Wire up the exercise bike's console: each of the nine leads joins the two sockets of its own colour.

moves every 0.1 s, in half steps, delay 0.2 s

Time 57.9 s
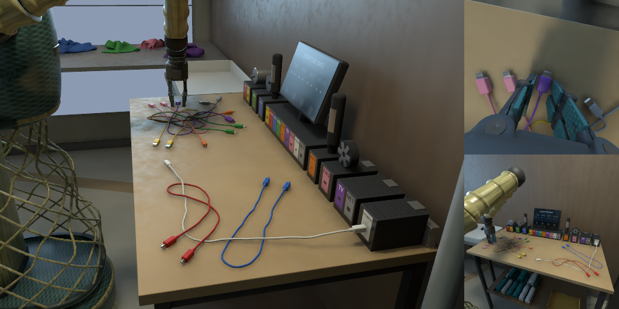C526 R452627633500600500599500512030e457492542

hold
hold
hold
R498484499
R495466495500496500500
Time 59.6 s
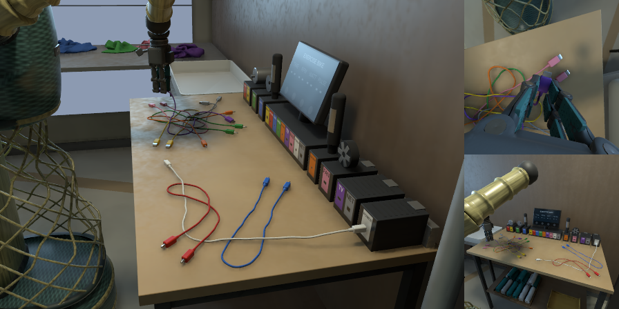C526 R437611616500600500515500599019e457490516

R472556466499452502500e512532493
R477562476500480500500e514536504
R485550486500494500500e513528507
R492532492500498500511e506516508
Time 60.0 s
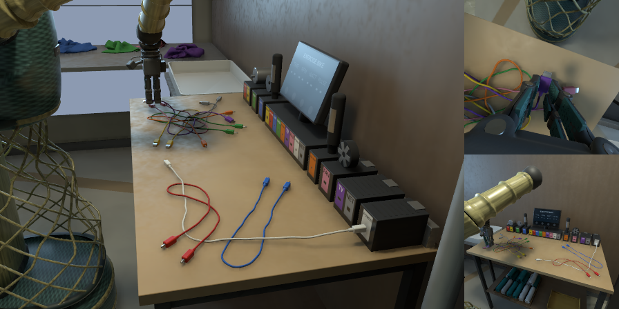C526 R431621608500600500470500595019e459497514

Re503508505
R500502500
hold
hold
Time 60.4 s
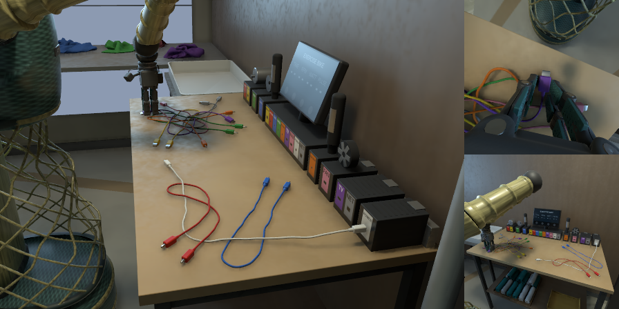C526 R429627607500600500469500595029e461499514

hold
hold
hold
R500486500
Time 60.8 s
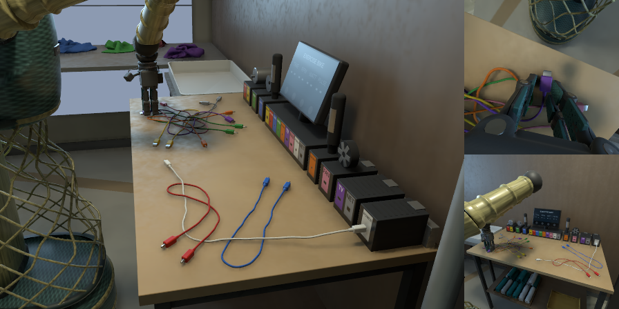C526 R429627607500600500469500595030e460499514

R501468502
R507444506500502500500e484466483
R516432510500508500506e482464481
R541446527500520500500e489478495
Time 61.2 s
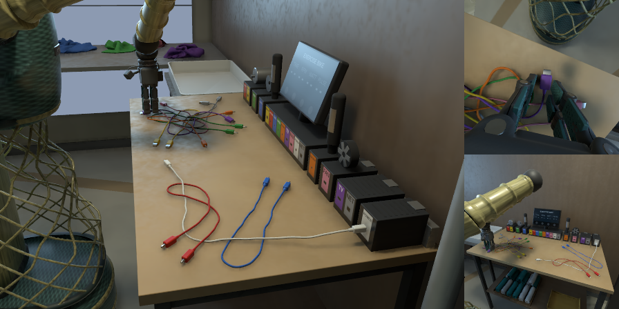C526 R430622607500600500469500595030e459495512

R567470546500530500510e500496516
R588486560498540501500e506508533
R596488566500544500506e508510541
R598488567500546500500e509512546
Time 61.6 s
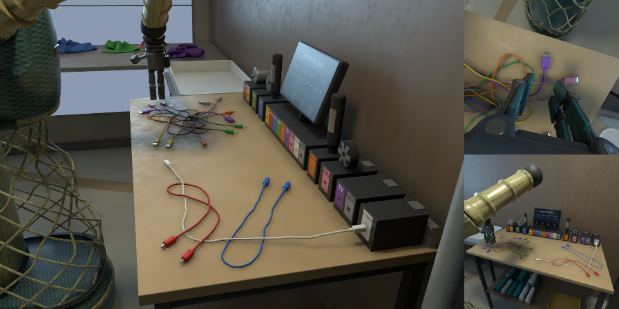C526 R440612614500600500486500599043e458493514

R600490567501546498505e508512550
R596500566501542498500e509520554
R588510560501536498500e509524554
R563524543501524498500e510528542
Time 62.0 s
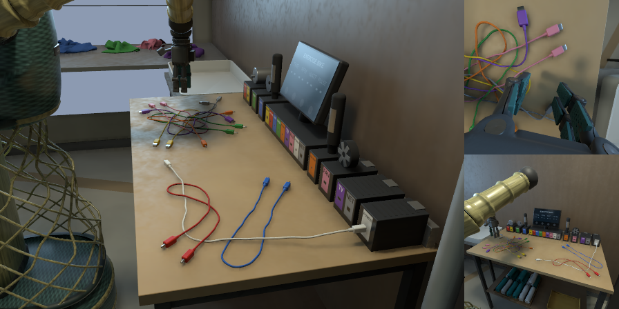C526 R462610628500600500519500598055e460496525

R537532526501512498500
R516526510
R505514503
hold
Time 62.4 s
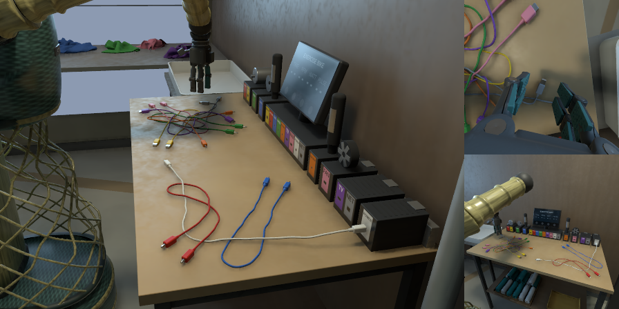C526 R474615636499600499534501594055e462502532

hold
hold
hold
R500502500500502500473
